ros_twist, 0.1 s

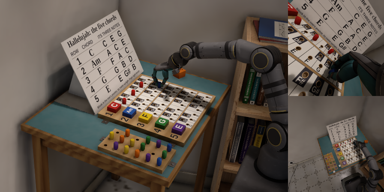R 599 -156 42, 3 -2 -100, 99 -13 4, 9, tips 12 28 104, 20 48 105, 5 51 105. Base. Camera 45 1283 918, 34 -78 -52, -90 -43 7

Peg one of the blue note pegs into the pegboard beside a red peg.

twist: {linear: {x: 0.000, y: 0.000, z: 0.000}, angular: {x: 0.00, y: 0.00, z: 0.00}}
gripper: {position: 0.000}
thumb: {thumb_x: 0.000, thumb_y: -0.050, thumb_z: 0.020}
index: {index_x: 0.000, index_y: 0.020, index_z: 0.010}
middle: {middle_x: 0.001, middle_y: 0.026, middle_z: 0.010}
cmd_vel: {linear: {x: 0.000, y: 0.000}, angular: {z: 0.00}}
